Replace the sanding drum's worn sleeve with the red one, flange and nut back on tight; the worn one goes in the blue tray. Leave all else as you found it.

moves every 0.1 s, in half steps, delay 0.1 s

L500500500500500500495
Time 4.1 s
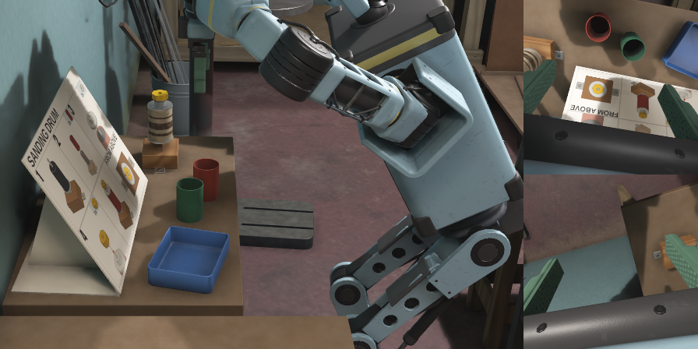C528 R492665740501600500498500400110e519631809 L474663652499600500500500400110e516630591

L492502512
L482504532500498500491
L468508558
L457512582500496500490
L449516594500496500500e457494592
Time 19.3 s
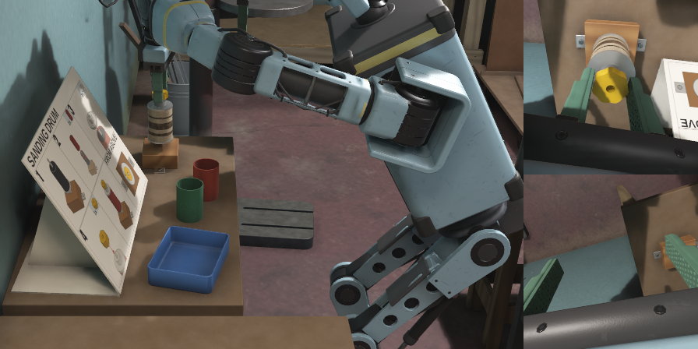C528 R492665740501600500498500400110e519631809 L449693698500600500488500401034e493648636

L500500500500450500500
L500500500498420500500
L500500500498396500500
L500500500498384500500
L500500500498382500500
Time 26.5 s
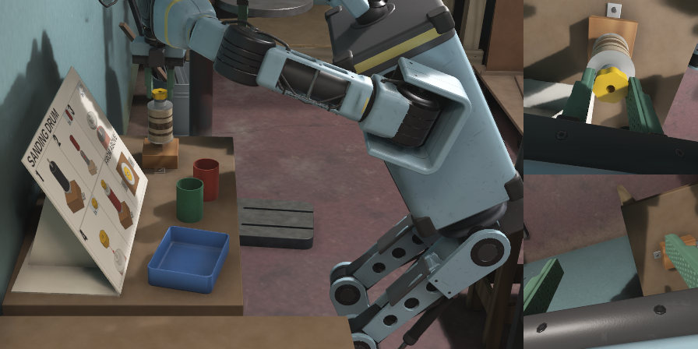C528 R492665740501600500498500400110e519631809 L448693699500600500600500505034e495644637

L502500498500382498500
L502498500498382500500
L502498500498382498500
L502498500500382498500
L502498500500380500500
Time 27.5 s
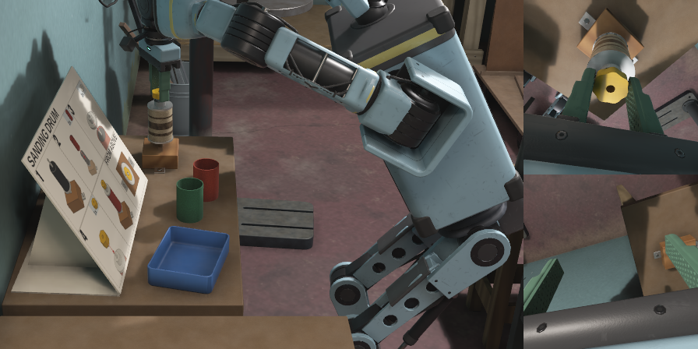C528 R492665740501600500498500400110e519631809 L448693698500600500438500578034e498635639

L502498500500382498500
L502498500500382500500
L502498500500386500500e512476518
L500498500500404498500
L500498500500430498500
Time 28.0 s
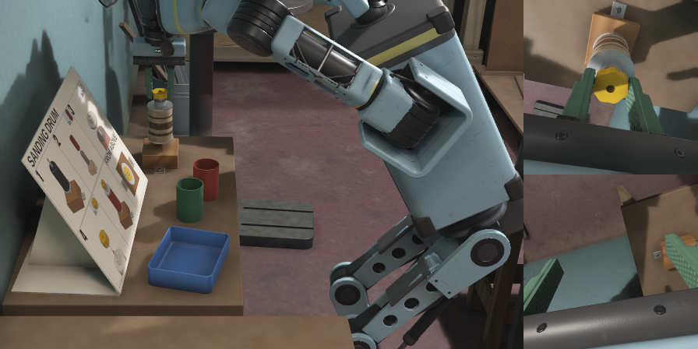C528 R492665740501600500498500400110e519631809 L449693698499600500401500484034e501630642

L500498500500462500500
hold
L500498500500498498500
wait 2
L500498500500502500512
L500498500500506500500
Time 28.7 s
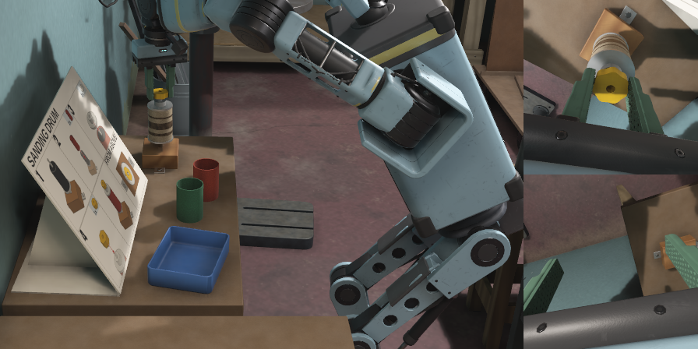C528 R492665740500600500498500400110e519631809 L449693698500600500408500460034e502629644

L500498500500526498500
L500498500500552498500
L500498500500584500500
L500502500500606500500
L502502500500616500500
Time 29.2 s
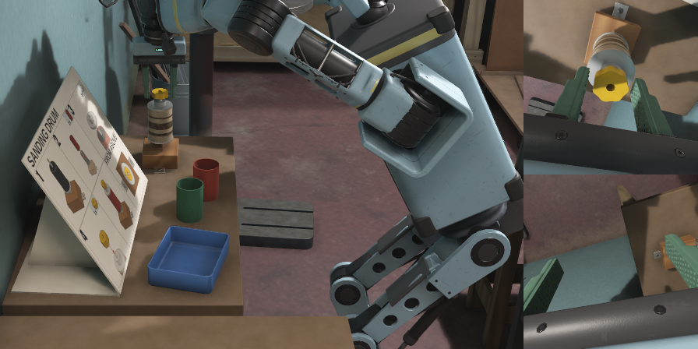C528 R492665740500600500498500400110e519631809 L448693698500600500400500497046e501631642

L502502500500618500500
L500502500500620500500
L500500500500620500500e492514496
L500500500500618500500
L500500500500618500500
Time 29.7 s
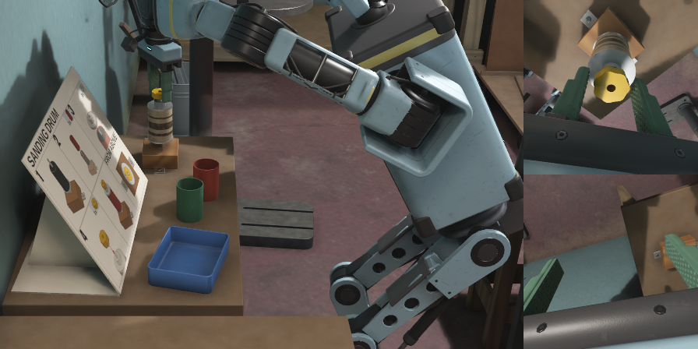C528 R492665740501600500498500400110e519631809 L449693698500600500451500587046e498636639

L500502500500618500500
L500500500502618500500
L500500500502620500500
L500500500500620500500e496510498
L500500502500618500500
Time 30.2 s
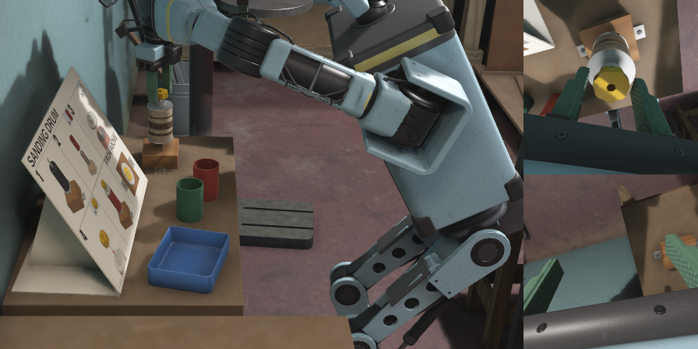C528 R492665740501600500498500400110e519631809 L449693698500600500556500583046e496641637

L500500502500618500500
L500502500500620500500
L500500500502620500500
L500500500502618500500
L500500500500618500500
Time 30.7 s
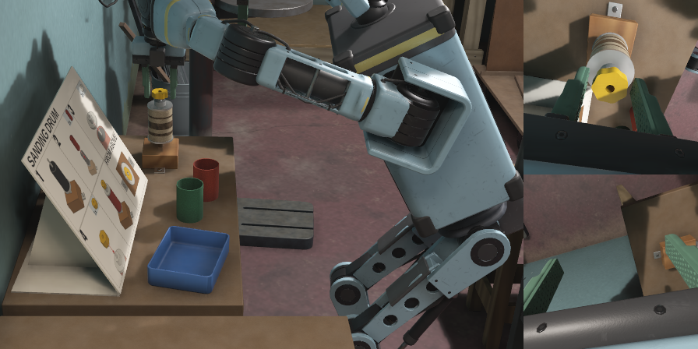C528 R492665740501600500498500400110e519631809 L449693699500600500599500487046e495645637

L500500500500618500500e500506498
L502500500500618500500
L500500498500620500500
L500500500500616500500
L500500500502594500500
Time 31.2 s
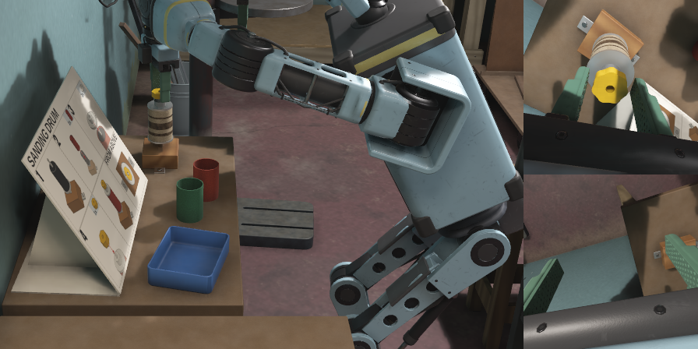C528 R492665740500600500498500400110e519631809 L449693698500600500534500406046e494647637

L500500500500570500460
L500500500500538500460
L500500502500506500460
L500500500500474500490
L500500500500448500490
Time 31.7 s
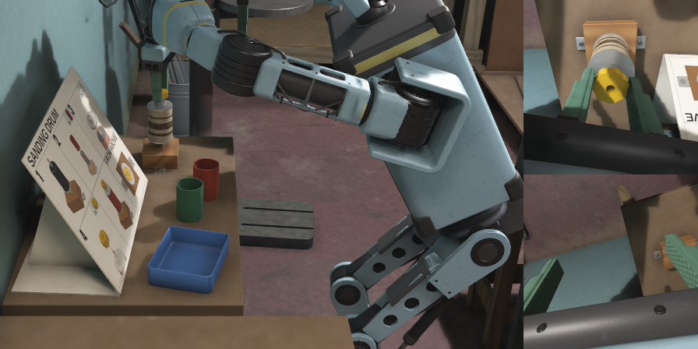C528 R492665740500600500498500400110e519631809 L449693698500600500482500402034e493649636

L500500500500418500490e504486500
L500500500500396500500
L500500500500386500500
L500500500500386500500
L500500500500386500500
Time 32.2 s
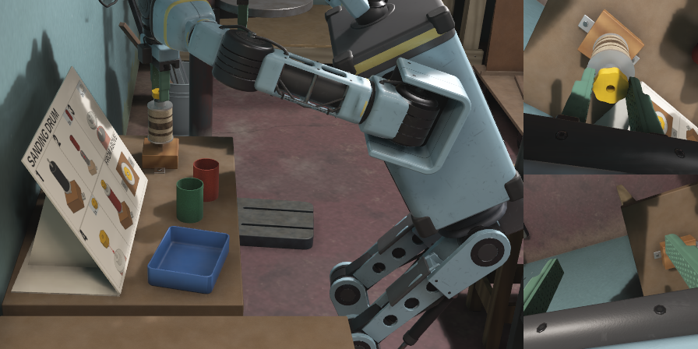C528 R492665740501600500498500400110e519631809 L449693699500600500556500417034e494646636

L500500498500384498500
L500500498498384498500
L500500498498384500500e506482504
L502500498500384498500
L502500498500384498500
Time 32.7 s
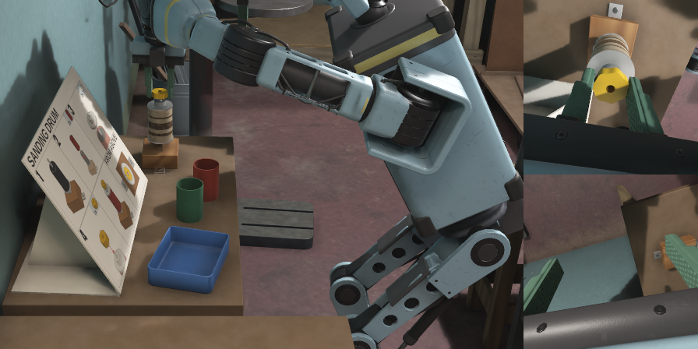C528 R492665740501600500498500400110e519631809 L448693699499600500600501509034e495644637

L502500498498384498500
L502500498498384498500
L502500498500384498500e508480506
L502500498500384498500
L504500500500384498500
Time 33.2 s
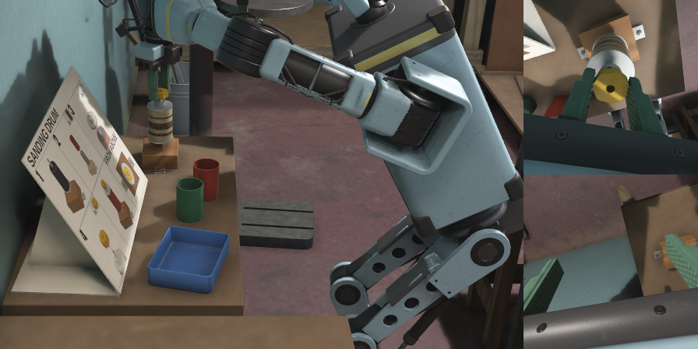C528 R492665740501600500498500400110e519631809 L448693699500600500540500592034e496640638

L504500500500384498500
L504500500500386498500
L502500500500386498500
L502498500500384498500
L502496500500384500500e512476510
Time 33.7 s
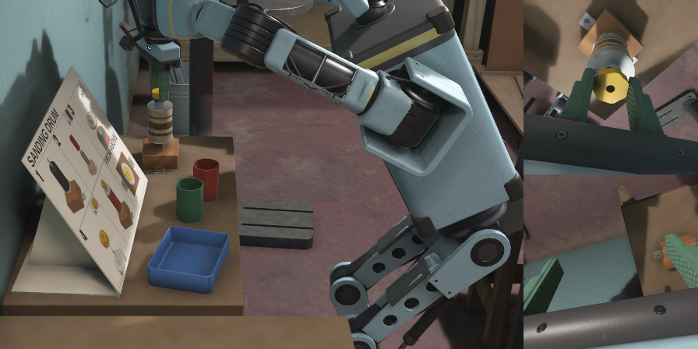C528 R492665740501600500498500400110e519631809 L448693698500600500438500579034e498636639

L502496500500384500500
L502494502500388498500
L502492502500408498500
L500494500500432500500
L500498500500462500500
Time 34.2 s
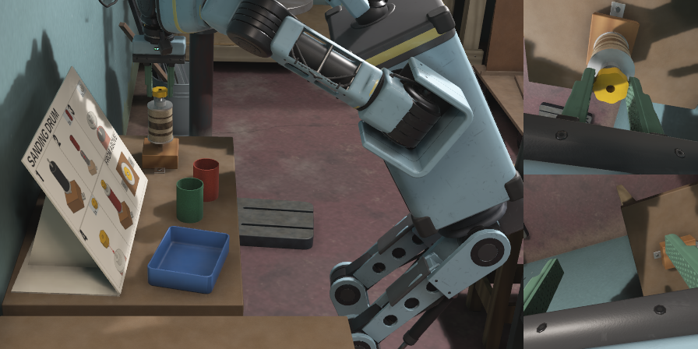C528 R492665740501600500498500400110e519631809 L449692698500600500400500490034e501631642

hold
hold
L500478500
L500454500
L506448498500504500500
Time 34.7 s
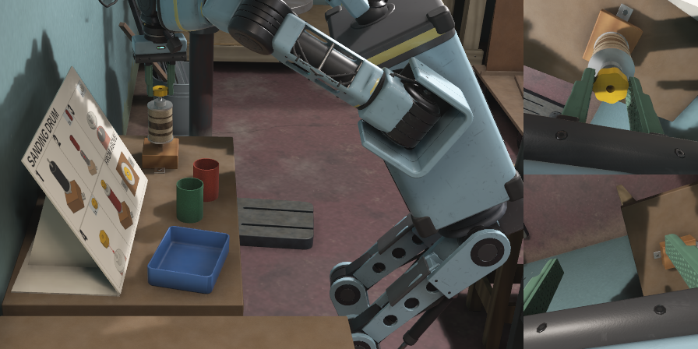C528 R492665740501600500498500400110e519631809 L449690698500600500404500474034e502629643

L516460494498510500500
L530486486500514500500
L546514478500514500500
L558542472500518500500
L562558472500522498500e512486446
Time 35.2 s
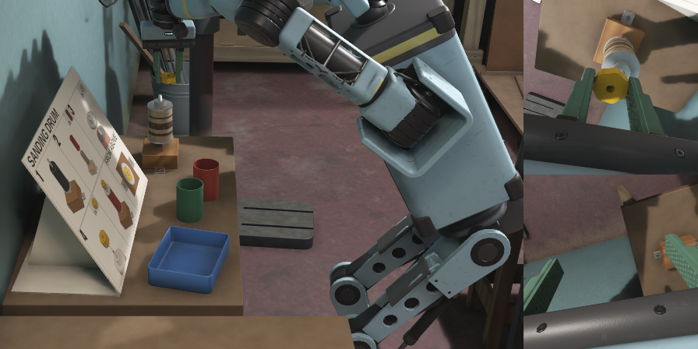C528 R492665740501600500498500400110e519631809 L455684696500600500402500482034e505624637

L562572474500524498500e500506446
L558578476500524498500e490524448
L550586478500526498500e486530460
L540590482500526500500e484530476
L530592488500524500500
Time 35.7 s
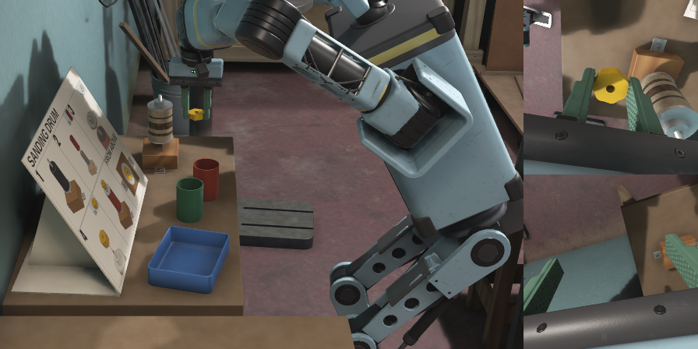C528 R492665740501600500498500400110e519631809 L470703689500600500400500505034e504626624

L522592490500522500500
L512582494500520500500
L506566498500516500500
L502546500
L500528500500502500500
